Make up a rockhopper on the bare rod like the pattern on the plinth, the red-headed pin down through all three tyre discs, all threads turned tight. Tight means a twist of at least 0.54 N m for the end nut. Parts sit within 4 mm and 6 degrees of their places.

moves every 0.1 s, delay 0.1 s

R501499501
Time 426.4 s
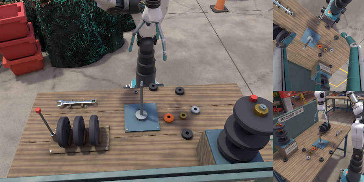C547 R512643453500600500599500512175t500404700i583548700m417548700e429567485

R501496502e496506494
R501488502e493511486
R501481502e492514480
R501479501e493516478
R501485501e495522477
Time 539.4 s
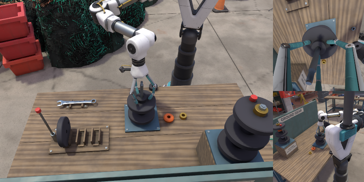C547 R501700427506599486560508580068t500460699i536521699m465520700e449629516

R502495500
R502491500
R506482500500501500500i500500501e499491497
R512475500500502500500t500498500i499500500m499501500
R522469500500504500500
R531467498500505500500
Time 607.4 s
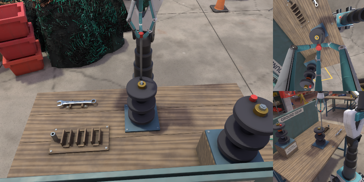C547 R500617440499599487583508555015t500486699i514508699m489507699e417563479

R502503501
R502503501
R502502501
R502501501
hold
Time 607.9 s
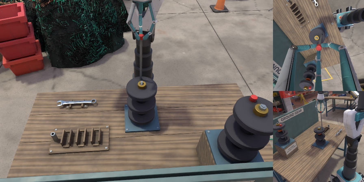C547 R500619440499599488583508555015t500486699i514508699m489507699e417564479

hold
hold
R501504501
R501511501
R501524501e495510497
R501533501e494514495
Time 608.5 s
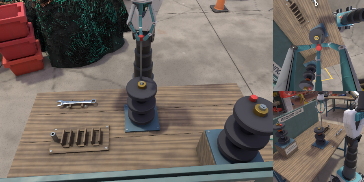C547 R500621440499599487583508555015t500486699i514508699m489507699e416565478

R502541501e493518494
R502543501
R502544501
R501544501
R501544501501500500500
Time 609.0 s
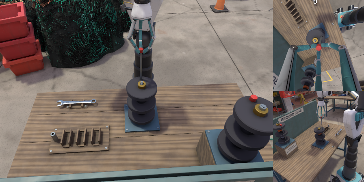C547 R500638439499599488583508555015t500486699i514508699m489507699e414572476

R501544501
R501543501e498520494
R502540501e498519495
R502534502
R501529502
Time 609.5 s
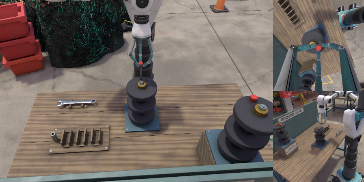C547 R500657440499599489583507555015t500486699i514508699m489507699e413582472

R500525501
R501522501499500500500
R501521501t501515495i473487488m524487489
R502519501
R501519501
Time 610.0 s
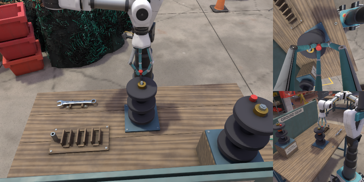C547 R500669440499599488583507555015t500486699i514508699m489507699e413589471

R501517501
R501514501
R501509501
R502504501
hold
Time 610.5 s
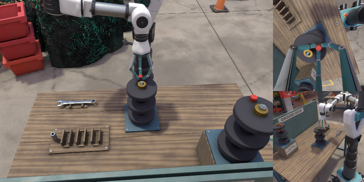C547 R500677440499599488583507555015t500486699i514508699m489507699e413594470

hold
R501500501
hold
Rt501512496i480490491m519491492
Rt500504499i493496498m507497498
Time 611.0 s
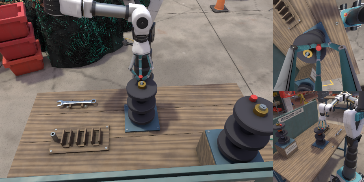C547 R500677440499599488583507555015t500486699i514508699m489506699e413594470

Rt500499500i501500500m500501500
R501499501t500499500i501501500m499501500
Rt500498500i502501500m499501500
Rt500498499i502501500m499501499
Rt500494500i506503501m494503500
Rt500494500i508504501m493504500
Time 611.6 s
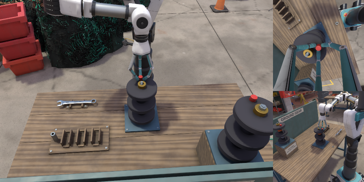C547 R500677440499599488583507555023t500482698i516509698m485509699e413594470

Rt500495501i509505501m495503500
Ri508505501
Ri507504502
Ri506504502
R502499501i506503502
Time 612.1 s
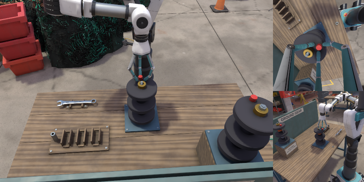C547 R500677440499599488583507555034t500477699i521512699m480511699e413594470

hold
Ri506503502
R501500501
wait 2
R501496501
R501492502i504503501
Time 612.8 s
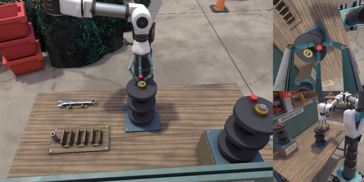C547 R500677440499599488583507555035t500477699i522513699m480511699e413594470

R500485507500498501500
R499481513501496501500t500501500i496498499
R497484522501493501500t500503499i495497498m503498499
R496493529502490500500t500509498i487492496m511494497
R494513534503485501500t500500501i496498500m500500501e485505507
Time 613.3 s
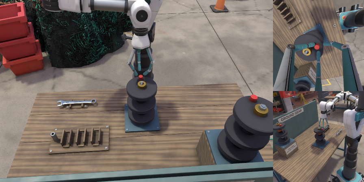C547 R499671445499599489580508559033t500479699i522513699m481511699e411590471

R494532536503482501500t500503499i494497499m505497499
R494552534504480501500t500495501i503502502m494504502
R495565530504480501500
R495573529504480501500m495503501
R496576529503480501500
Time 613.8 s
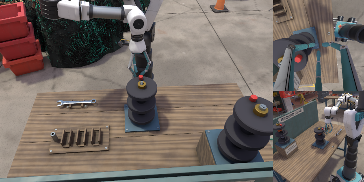C547 R496689459500600494561505579030t500478699i519511699m482511700e407599472

R496574530503480501500
R495571530503480501500e500544503
R496563528503482501500e499538504
R496553524502485501500e500531504
R498538518501489500500
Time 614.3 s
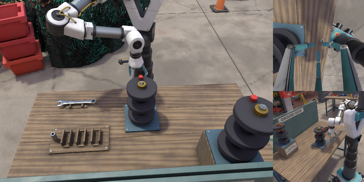C547 R494720472500600499535501593031t500478699i519511700m481511699e407619473

R498525513501493500500
R500512507
hold
hold
hold
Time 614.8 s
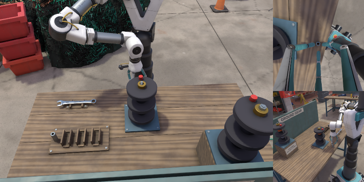C547 R493729476500600500528500596031t500478699i519511700m481511699e407626474

hold
hold
hold
R500499500
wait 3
R502503500500498500500
R502508500500496500500
R502517501500493500500
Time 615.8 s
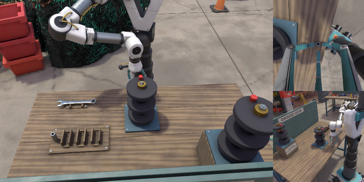C547 R493730476500600500527500596031t500478699i519511700m481511699e407627474

R502522501500491500500
R502524501500492500500
R502522500499494500500
R501516501
R501510501
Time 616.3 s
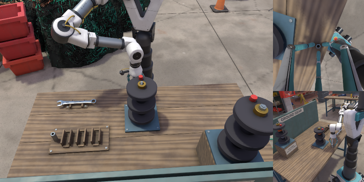C547 R493738476500600500517500599031t500478699i519511700m481511699e409631474

R501504501
hold
hold
Rt500504500i496498500m504498500
hold
Rt500504500m504498500
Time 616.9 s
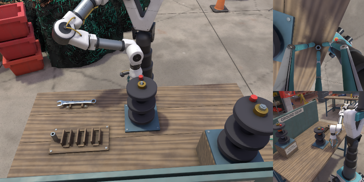C547 R493741476500600500516500599028t500480699i518511699m482510699e409633474

Rt500504500i496498500m504498500
Rt500504500i496498500m504497500
Rt500504500i496498500
Rt500504500i496497500m504497500
Rt500499500i496497500m500499500
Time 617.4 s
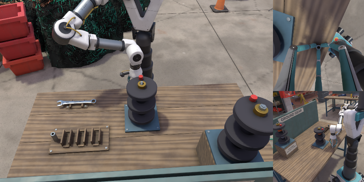C547 R493741476500600500516500599018t500485699i514508699m487508699e409633474

Rt500503499i496497499m504497499
Rt500508497i490494496m511494496
Rt500514495i485491493m517491493
Rt500514495i484491493m518491493
hold
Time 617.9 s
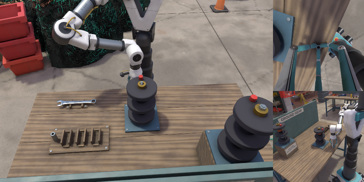C547 R493741476500600500516500599014t500487699i512507699m488507699e409633474

Rm517490493
Rt500512496
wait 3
R501497501
R500493500500499500500
R495487497500498500500
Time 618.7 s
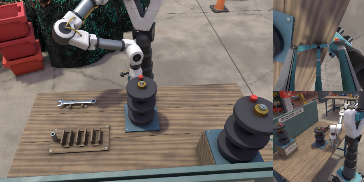C547 R493741476500600500516500599014t500487699i512507699m488507699e409633474

R487481493500496500500
R475474488500494501500
R464470482500492501500
R453467476500489500500
R445467472500486500500
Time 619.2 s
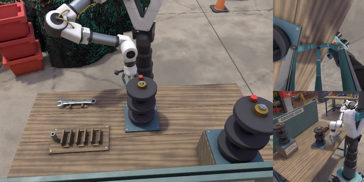C547 R484731471500600500508500600014t500487699i512507699m488507699e402623476

R439468470501485500500
R439467469501485501500
R445464468500485501500
R453459467500484501500
R466452466500484500500
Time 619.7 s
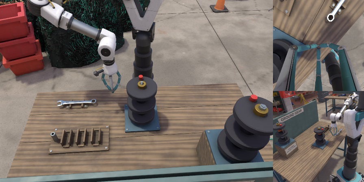C547 R458717458500600500486500599014t500487699i512507699m488507699e385603490

R478446465500484500500e496461514
R492439465500484501500e505460505
R502435465500484501500e511463499
R513436467500484501500e516468493
R523441470500485501500e521471488
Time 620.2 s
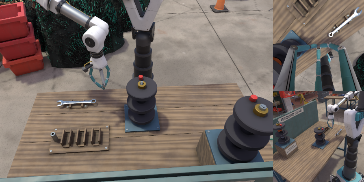C547 R451692442500600500463500593014t500487699i512507699m488507699e384586495

R535450475500485501500e527476481
R547459478500485500500e533481475
R560469483501484500500e539486470
R568476486500484500500e545490467
R573481489500485500500e550493466
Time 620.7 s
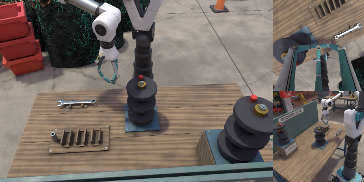C547 R468674432500600500442499582014t500487699i512507699m488507699e397576486

R573484490500486500500e550495469
R565486492500487500500e545498474
R555488493500489500500e539501479
R539491496500492499500e527500487
R526494498500495499500
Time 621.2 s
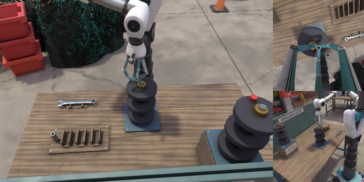C547 R498667427499600501426499568014t500487699i512507699m488507699e422573472

R513496499
R506498500
hold
R501500501499500500500
hold
R501499501
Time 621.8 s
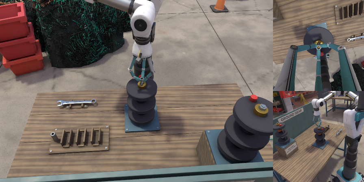C547 R501666427500600501425500566014t500487699i512507699m488507699e424573471

hold
R501500500t500511496i484490493
R501502500
R501505500
R501507501
R501508501
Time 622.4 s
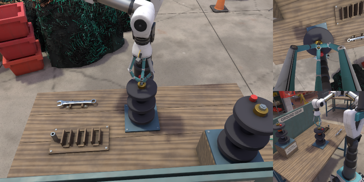C547 R501667427500600500425500566014t500487698i512507699m488507699e423573471

R501507501
R502506501
R502504500
R501503500
hold
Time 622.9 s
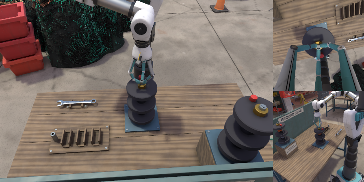C547 R501671427500600500425500566013t500487698i511507699m488507699e424575470

hold
R501500499500524500500e503494501
R501500499500548500500
R501500499500566500500e508483504
R501501499500571500500
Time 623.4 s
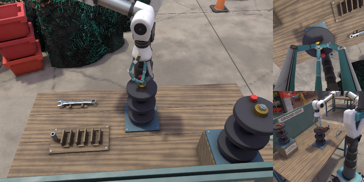C547 R501671427500600500442500581013t500487698i511507699m488507699e424573470

R500500499500572501500e511480506
R500500499500572501500e512479506
R500500499500572501500t500510497i483491493m516488492
R500500499499572500500e514478507
R499501500499572500500e516477508
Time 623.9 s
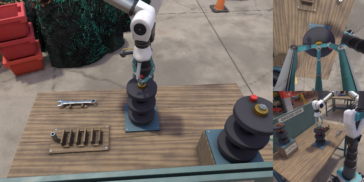C547 R501671427500600500542500591014t500488698i512507699m489508699e429565473

R499500500500572500500
R500500500500572500500e521477509
R499500500500573500500e524476510
R499500500500573501500
R500500500500572501500e529476511
